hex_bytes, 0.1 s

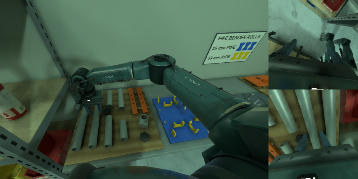R -202 433 338, 0 100 -1, -99 0 -16, 42. L -454 315 -99, 0 100 0, 88 0 48, 110. Base. Head -24 40. Camera 490, 0 64 77, 100 0 0

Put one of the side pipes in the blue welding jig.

7FB7FB85D8008008009D2800800800800800800000800800800800800
